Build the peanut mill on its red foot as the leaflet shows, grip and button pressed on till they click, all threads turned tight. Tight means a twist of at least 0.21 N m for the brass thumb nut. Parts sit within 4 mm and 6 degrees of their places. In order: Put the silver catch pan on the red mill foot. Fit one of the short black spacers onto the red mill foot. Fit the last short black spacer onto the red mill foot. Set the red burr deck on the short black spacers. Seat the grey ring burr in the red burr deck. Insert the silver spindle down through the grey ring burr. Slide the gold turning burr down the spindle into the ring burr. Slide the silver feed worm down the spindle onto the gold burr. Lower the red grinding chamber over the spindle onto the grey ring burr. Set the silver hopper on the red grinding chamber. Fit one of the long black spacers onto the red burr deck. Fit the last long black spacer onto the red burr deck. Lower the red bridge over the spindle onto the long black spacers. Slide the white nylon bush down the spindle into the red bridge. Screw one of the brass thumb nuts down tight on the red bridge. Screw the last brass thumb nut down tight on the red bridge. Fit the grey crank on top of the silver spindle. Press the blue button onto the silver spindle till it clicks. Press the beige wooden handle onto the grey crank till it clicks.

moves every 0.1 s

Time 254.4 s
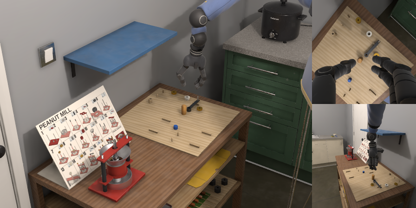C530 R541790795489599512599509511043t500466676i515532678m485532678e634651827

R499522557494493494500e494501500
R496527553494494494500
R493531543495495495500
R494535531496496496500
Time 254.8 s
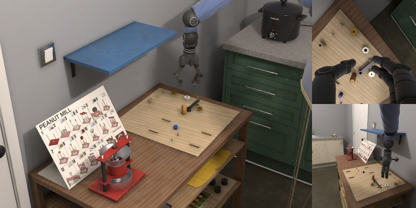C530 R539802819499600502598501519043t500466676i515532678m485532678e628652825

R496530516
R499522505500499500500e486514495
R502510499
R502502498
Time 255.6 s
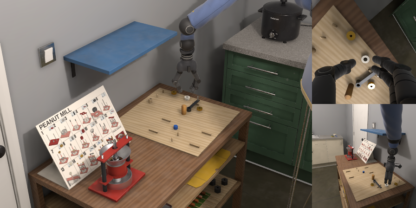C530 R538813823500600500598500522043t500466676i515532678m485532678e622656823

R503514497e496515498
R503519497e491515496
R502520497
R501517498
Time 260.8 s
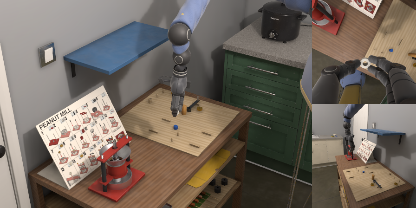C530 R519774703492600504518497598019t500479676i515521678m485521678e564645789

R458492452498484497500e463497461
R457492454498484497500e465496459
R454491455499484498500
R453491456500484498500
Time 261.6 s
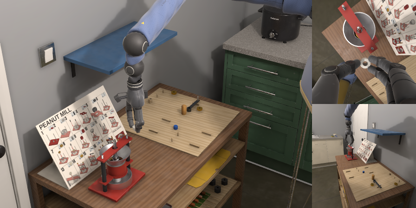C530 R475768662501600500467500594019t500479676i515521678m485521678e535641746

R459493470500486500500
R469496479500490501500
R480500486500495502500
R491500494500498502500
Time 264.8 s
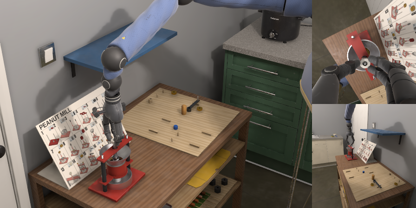C530 R456775651499600502454498589020t500478677i515520678m485521678e526645720

R502504499
R502504499
R502504499
R501504499
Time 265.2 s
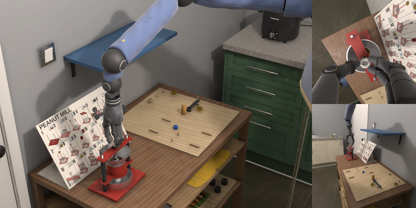C530 R457777651499600502454498589020t500478677i515520678m485521678e526646720

R501504499
R501504499
R501503499
R501503499
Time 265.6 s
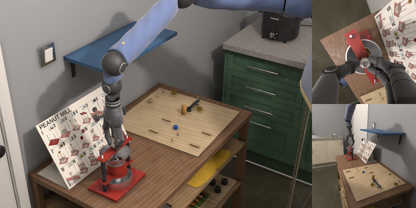C530 R457780651499600502454498589020t500478677i515520678m485521678e526648720

R501503499
R501502499
R501502499
R502502499
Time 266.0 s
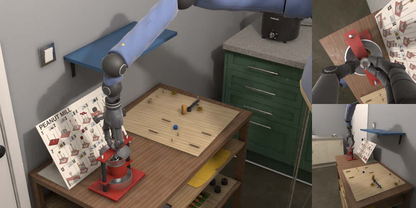C530 R457781651499600502454498589020t500478677i515520678m485521678e526649719

R502502499
R501498499t500508497i500494498m500494498
R501498499
hold
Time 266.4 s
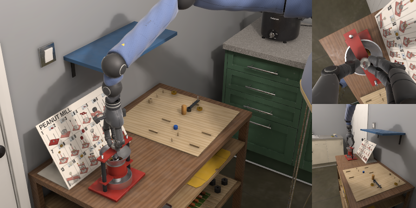C530 R457781651499600503454497589019t500479676i515520678m485521678e526649719

hold
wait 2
Rt500505499i500496499m500497499
Rt500501500i500499500m500499500
R501498499t500499500i500501500m500501500
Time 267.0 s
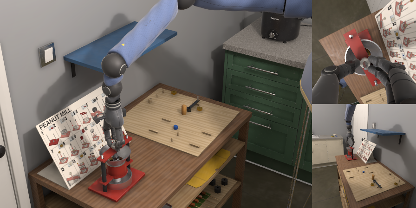C530 R457781651499600502454498589020t500478677i515521678m485521678e526649719

R501496499t500498500i500503500m500503500
R502490499t500497500i500504500m500504500
R502483499t500493500i500507500m500506500
R501476499t500492500i500507500m500507500
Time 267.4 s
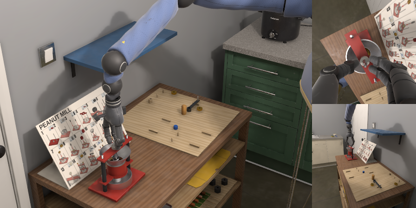C530 R457778651499600502454497589028t500474677i515525678m485525678e526646720

R501474498m500505500
R502478499
R501484499
R501492499
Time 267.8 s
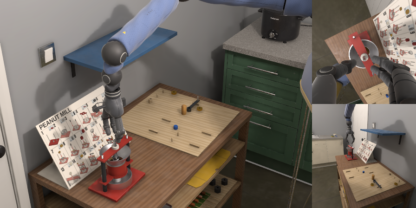C530 R457768651499600502455497589039t500468677i515530678m485530678e527641722

hold
hold
R501498499
R502498501t500498500i500502500m500502500
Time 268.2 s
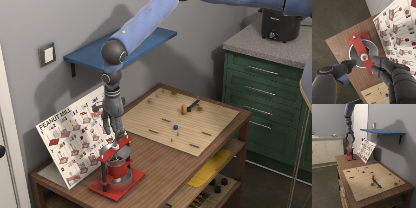C530 R457768651499600502454498589039t500468677i515530678m485530678e527641722

R505497507500501500500
R509496516500502500500
R516497528500504501500
R522501538500507502500
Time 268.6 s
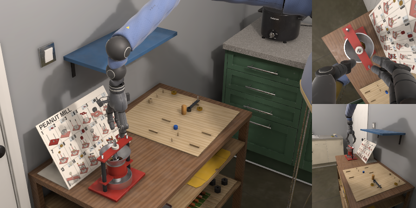C530 R461768661498600503459497591043t500466677i515532678m485532678e529640730

R528503546500508504500
R531504550501507505500
R533505551501507505500
R535506550501508505500
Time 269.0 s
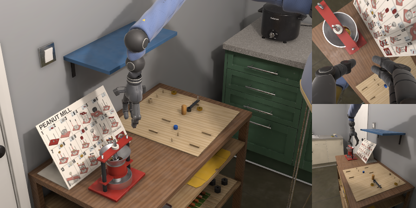C530 R474770683491599504470494595043t500466677i515532678m485532678e540640755

R535506549502508506500e530502548
R535506549502507506500e532502546
R535506548503507506500e535504546
R537508550503507507500e536505543
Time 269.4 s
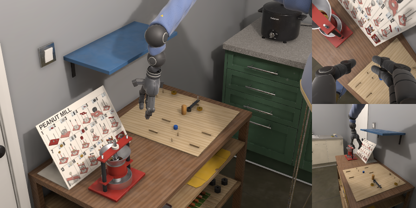C530 R487773703483598508481489597043t500466677i515532678m485532678e554641777

R536507549503507507500e537507541
R536507549504508506500e539508539
R535507549504508506500e539509536
R535508549504507506500e541509535
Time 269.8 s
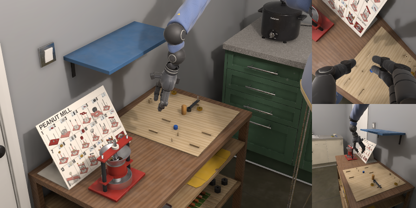C530 R504777729473595516495482598043t500466677i515532678m485532678e571643795

R534506549504508506500e543507533
R534508550504508505500e545511532
R533507551504508505500e546510531
R532508552504508504500e547509528
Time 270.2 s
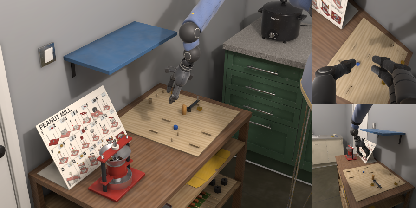C530 R518781752468591524509477597043t500466677i515532678m485532678e591646810

R530507552503508503500e550509527
R528508553503509503500e551510524
R526508554502509502500e552509521
R524508555500509501500e554507519
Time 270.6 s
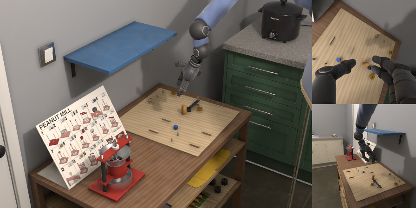C530 R530786777468590531522475594043t500466677i515532678m485532678e613650821

R520508556498510500500
R517509558497510499500
R511510559494510497500
R505510559492510496500
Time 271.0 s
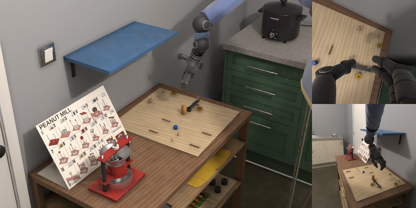C530 R535790799475592530534480592043t500466677i515532678m485532678e633653827

R497512559490510494500
R491515558488510493500e488499498
R483517553487510492500e468499493
R477519548487509492500e453501488
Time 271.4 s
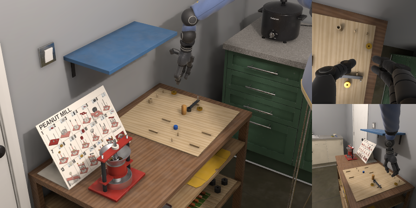C530 R531798825489598515546492588043t500466677i515532678m485532678e630653826

R476524538488508493500
R477529529490506494500
R485527516494503496500
R494522506498501498500e472522488
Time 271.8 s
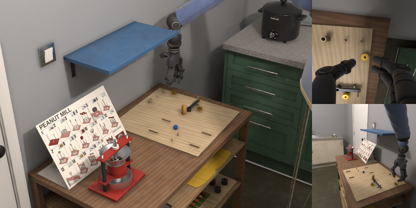C530 R521812839500600499554501584043t500466677i515532678m485532678e608657818

R500512500e488518494
hold
R502498499
hold
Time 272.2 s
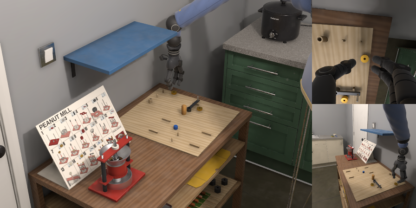C530 R521814839500600500554500584043t500466677i515532678m485532678e607661818

hold
R501508498
R502520498
R502524498
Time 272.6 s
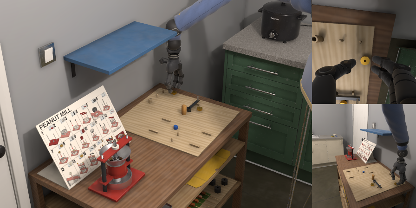C530 R521820838500600500554500584043t500466677i515532678m485532678e605663816

R501521498
R502512499
R501503499
hold
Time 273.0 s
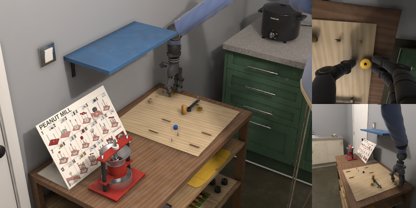C530 R521825838500600499554501584043t500467677i515532678m485532678e603667815

hold
R501499499t500505500i500495500m500494500
R501497499
Rt500505500i500495500
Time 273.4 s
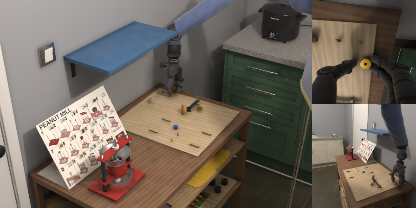C530 R521825839500600499554501584035t500470677i515528678m485528679e603667815

Rt500505500i500495500m500499500
Rt500505500i500499500
Rt500505500
Rt500505500
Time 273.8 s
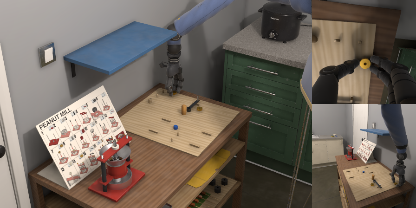C530 R521825839500600500554500584030t500475677i515527678m485527678e603667815

Rt500505500
Rt500505500
Rt500505500
Rt500505500
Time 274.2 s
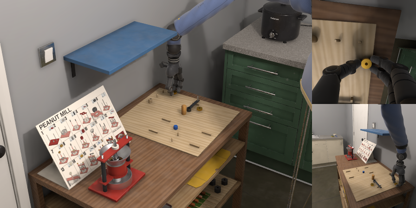C530 R521825838500600500554500584024t500481677i515527678m485527678e603666815

Rt500505500
Rt500501500i500499500m500498500
Rt500504498i500495499m500494499
Rt500508496i500492498m500491497
Rt500511495i500490497m500489497
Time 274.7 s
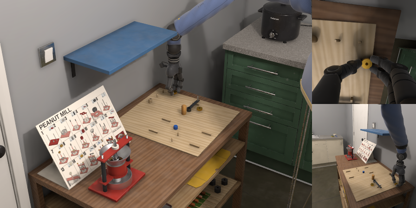C530 R521825839500600500554500584020t500484676i515526678m485527678e603666815

hold
Rt500511496m500490497
hold
hold
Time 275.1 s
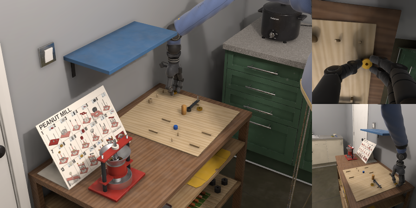C530 R521825838500600500554500584018t500484676i515525678m485526678e603667815

R502484499
R503469498501500501500
R510456490504499503500
R519451478506497504500
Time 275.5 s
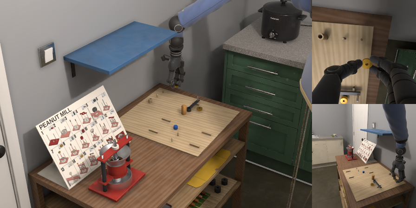C530 R524811836497600504553498585018t500484676i515525678m485526678e612660820

R525454465508495505500
R526461456510493506500
R523469449511491506500
R519474443510491505500
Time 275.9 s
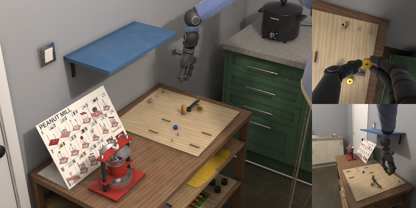C530 R534795816486597518543489590018t500484676i515525678m485526678e634654827

R512479438507491504500
R507482436505490503500
R501484435503490501500
R496486436501491500500
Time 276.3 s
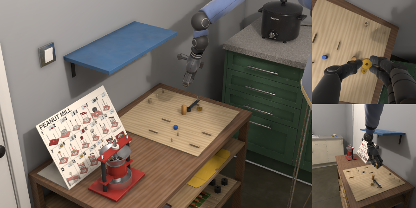C530 R536787789478595523530484594018t500484676i515525678m485526678e633654827

R490488436500491498500
R486489437498491497500e455498488
R481489438497492497500e451495485
R479489440496492496500e450494482
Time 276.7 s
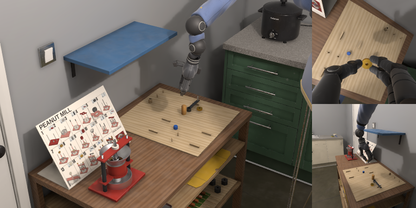C530 R529783762479596518518486597018t500484676i515525678m485526678e614653821

R476490440496492495500
R474491441496493495500
R472491442495493495500
R471491445495494495500e451493472
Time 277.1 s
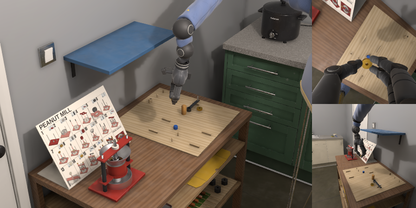C530 R518780736485598510506491599018t500484676i515525678m485526678e590652809

R470491445496494495500e449490466
R468491445497493496500e451492464
R468493445497494495500e453499462
R466492445497494495500e455499459
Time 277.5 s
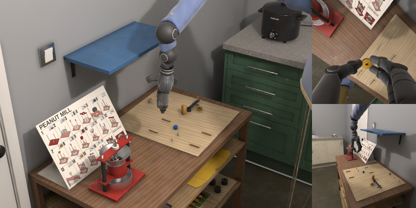C530 R504777712492600504496496600018t500484676i515525678m485526678e567648792

R466493446497494496500e458499458
R465491447498494497500
R464490447498494497500
R465494447499494497500
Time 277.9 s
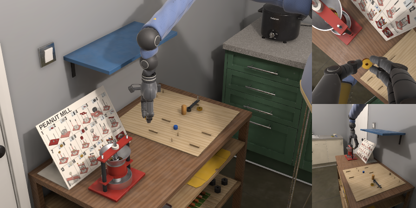C530 R488774689498600501487499599018t500484676i515525678m485526678e549647771

R466494450499495498500
R469495455499495499500
R477497467499496500500
R485500478500497501500
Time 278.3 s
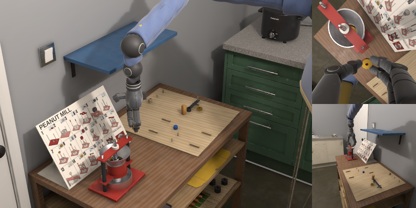C530 R475774671501600500480500598018t500484676i515525678m485526678e538648752

R493500489
hold
hold
R494501496
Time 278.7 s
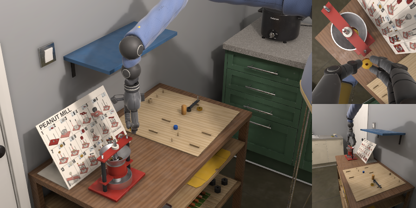C530 R474774670500600500479500598018t500484676i515525678m485526678e536648749

R487503492
R486504491500500501500
R488503494
R494501497
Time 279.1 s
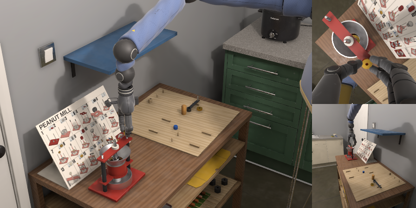C530 R468776667499600500479500598018t500484676i515525678m485526678e534650744

hold
hold
hold
hold
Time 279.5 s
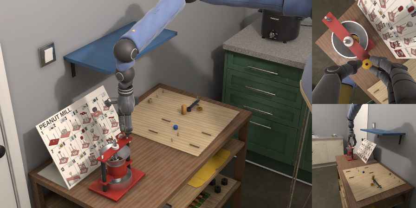C530 R468776667499600500479500598018t500484676i515525678m485526678e534650744

hold
R502500499
R502501499
R501501499e498502497
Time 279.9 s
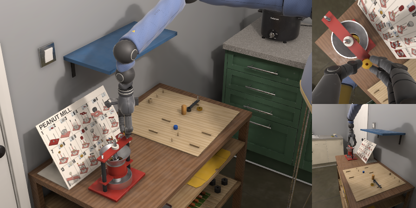C530 R468777667499600500479500598018t500484676i515525678m485526678e534651744

R501501499e498502497
R501502499e498502499
R502502499
R501502499
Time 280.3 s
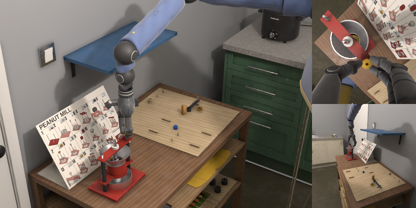C530 R468778667499600500479500598018t500484676i515525678m485526678e533650743

R501503499
R502503499
R502503499
R501498499
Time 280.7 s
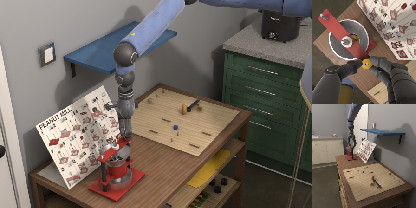C530 R468780667499600500479500598018t500484676i515525678m485526678e533652743

hold
R502497499
hold
hold
hold
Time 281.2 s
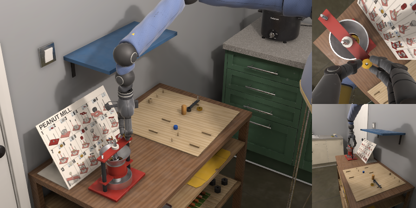C530 R468780667499600500479500598018t500484676i515525678m485526678e533651743

R502497500500508500500i500491498m500489497
R501498500500518500500t500512495
R500500499500530500500
R499500499500541500500
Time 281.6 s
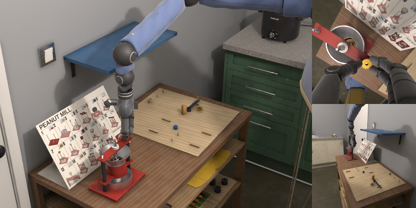C530 R467780667499600500505500600018t500484676i515524678m485525678e534654743

R499500500500548500500
R500499501500550500500
R500499501500550500500
R500499501500550500500
